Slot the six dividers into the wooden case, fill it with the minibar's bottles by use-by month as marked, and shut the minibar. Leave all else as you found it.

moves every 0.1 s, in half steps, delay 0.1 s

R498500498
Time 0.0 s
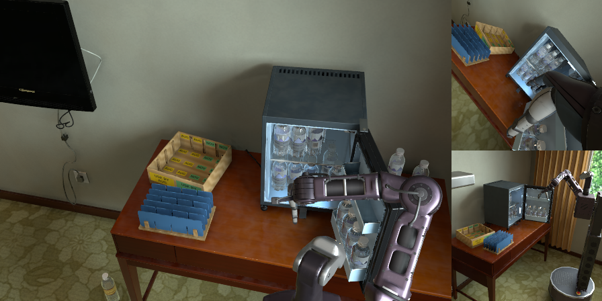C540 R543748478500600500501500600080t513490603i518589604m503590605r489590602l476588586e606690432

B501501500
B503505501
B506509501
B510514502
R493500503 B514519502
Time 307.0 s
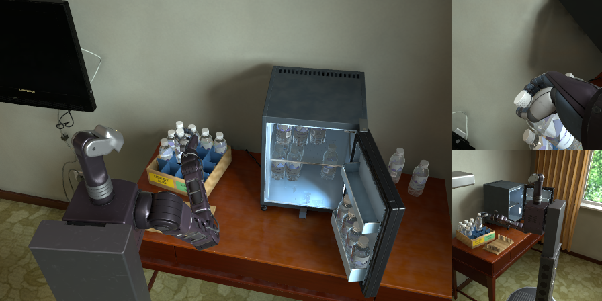C540 R445783614430498571571496570023t512522604i520558605m505556604r492534548l482534543e472805503

R475510538
R481506527
R490502512
R495498503
hold
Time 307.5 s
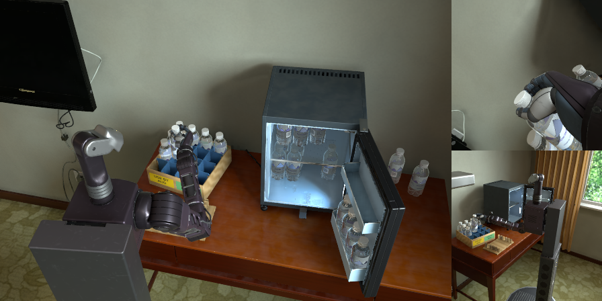C540 R442785620430498571571496570022t512522604i520558605m505556604r492534548l482534543e467804508

hold
hold
hold
hold
R497496495
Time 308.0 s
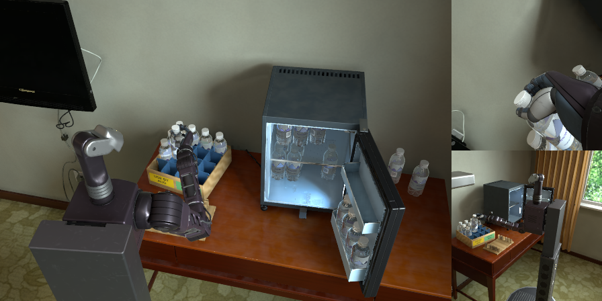C540 R442785620430498572572496570022t512522604i520558605m505556604r492534548l482534543e467804508

R497496493
hold
hold
hold
R498498500
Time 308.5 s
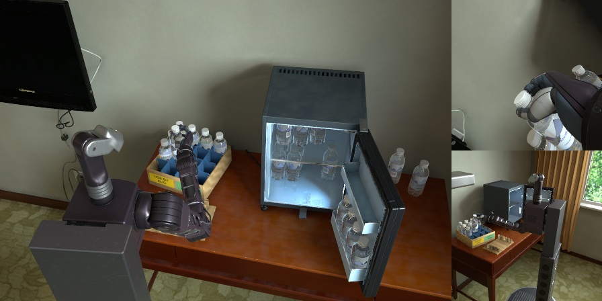C540 R442785619430498572572496570022t512522604i520558605m505556604r492534548l482534543e467804508

R496500499
R496502499
R496504497
R496502497
R496502499
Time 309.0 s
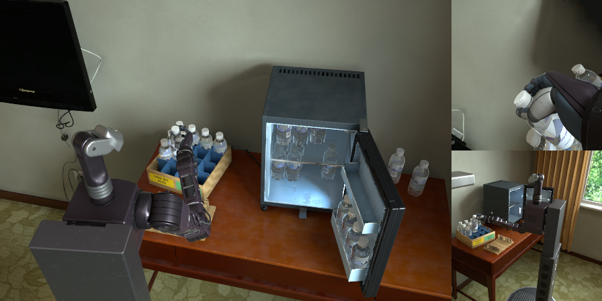C540 R442786619430498572572496570022t512522604i520558605m505556604r492534548l482534543e466804508

R496504499
R499506496
R499508492
R499508492
R499508494
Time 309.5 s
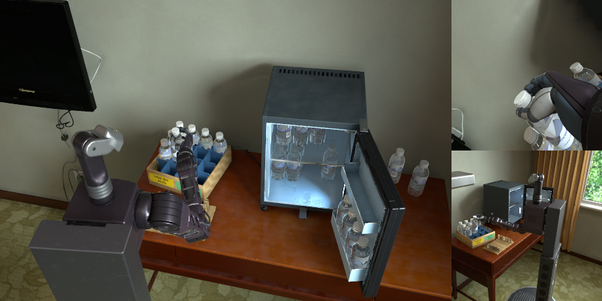C540 R442788619430498572572496570022t512522604i520558605m505556604r492534548l482534543e466805507

R499508494
R499510494
hold
R498498502
hold
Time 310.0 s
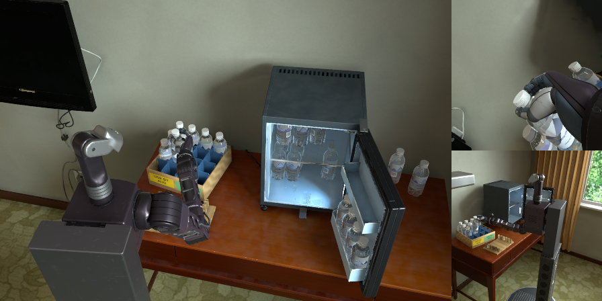C540 R442789618430498571572495570023t513522604i520558605m506556605r492534548l482534543e466805506

hold
hold
hold
hold
R500492500
R500484498
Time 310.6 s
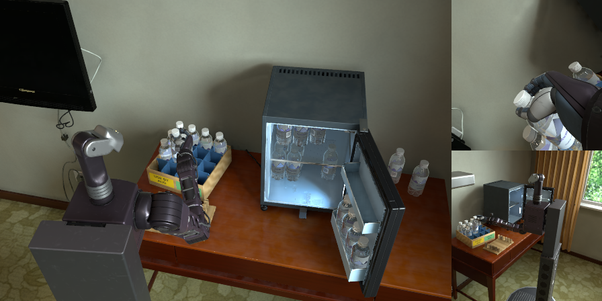C540 R442788618430498572572496570023t513522604i520558605m505556605r492534548l482534543e466805506

R498478498
R496478497
R496484497
hold
hold
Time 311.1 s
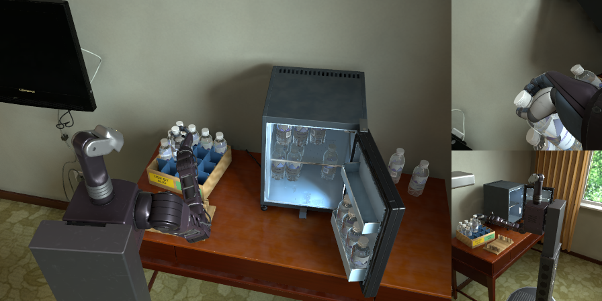C540 R442785618430498572572496570022t512522604i520558605m505556605r492534548l482534543e467804507

hold
R496498499
R496500501
R495500503
R495500503
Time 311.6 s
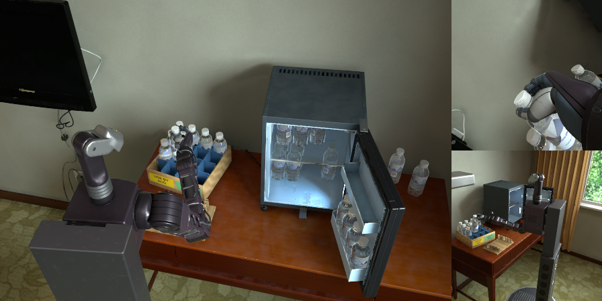C540 R442785619430498572572496570022t512522604i520558605m505556605r492534548l482534543e466804507

R495500503
R496502501
R496502499
R496506497
R499508494
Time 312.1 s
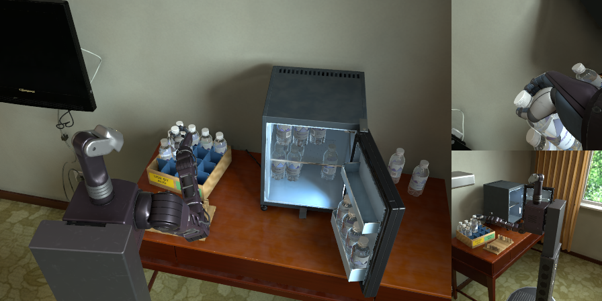C540 R441787620430498572572496570022t512522604i520558605m505556605r492534548l482534543e465804508

R499508492
R499506492
R499508494
R499508494
R499506496
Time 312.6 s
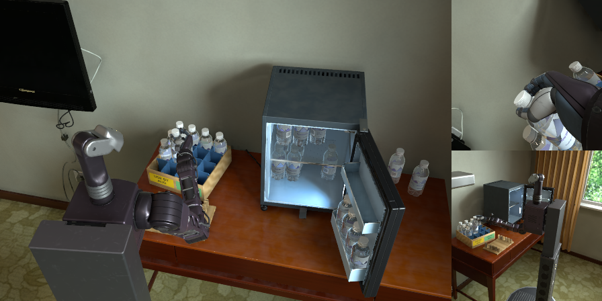C540 R442790618430498572572496570022t512522604i520558605m505556605r492534548l482534543e465805506

hold
hold
hold
R497510508494500497500
R496528513490500496500
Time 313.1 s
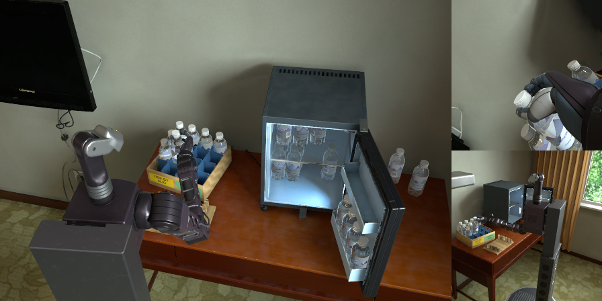C540 R442791619430499572572497570022t512522604i520558605m505556605r492534548l482534543e465805506

R496544513492500499500
R495554505496500499500
R496556499
R498556498
R498542498
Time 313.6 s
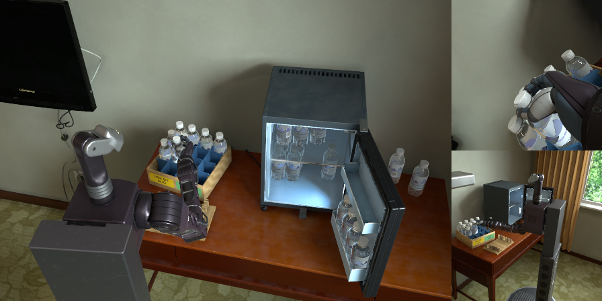C540 R442805621430503571571499570022t512522604i520558605m505556605r492534548l482534543e463805507

R498528498498500500500
R498514498
hold
hold
hold
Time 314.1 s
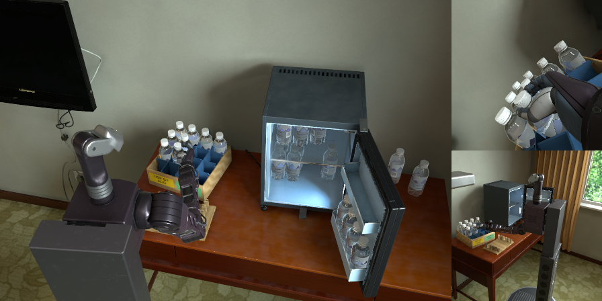C540 R442809621430503571571499570022t512522604i520558605m505556605r492534548l482534543e462805507

Rt502509498i499494499m500496499
Rt499500500i500499500m500499500
Rt500498500i500502500m500502500
Rt501497500i500504500m500504500
Rt502492500i500509500m500509500r500500502l500500501
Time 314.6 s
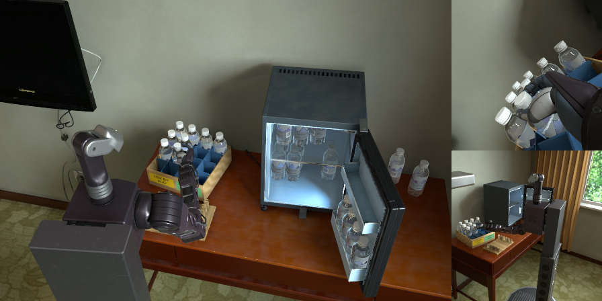C540 R442809621430503571571499570027t511519604i519559605m505557605r492534548l482534543e462805507

R498500498i500507500m500510500r500498502l500499503
Rt500495500i500503500m500508500r500500504l500499502
Rt500499500m500503500r500500503l500499504
Rm500499500
Rr500500502l500500503
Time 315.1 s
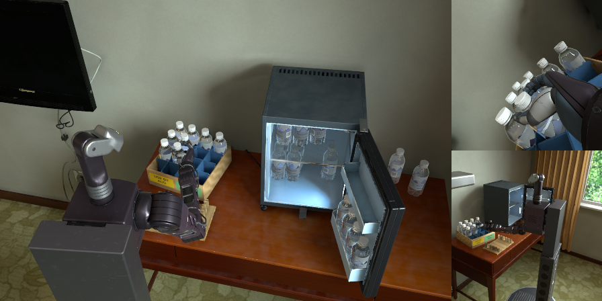C540 R442809621430503571571499570042t512512604i519566605m505568605r492533552l482533548e462805507

R501496496
R506488491r500500502
R509478485l501500501
R513470484
R520456477r500500501
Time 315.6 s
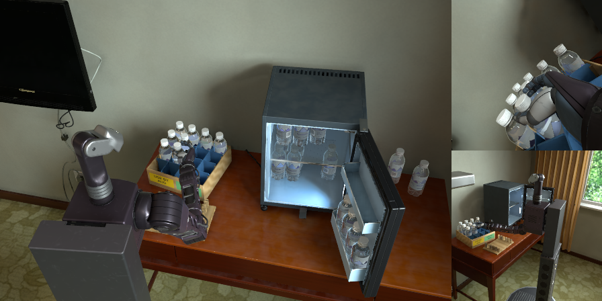C540 R443806619430503572572499570041t512512604i519566605m505567605r492533555l482533550e465806505

R528440466
R543440452502498500500
R559458439
R571480429e590490434
R576492424502498500500e590482426
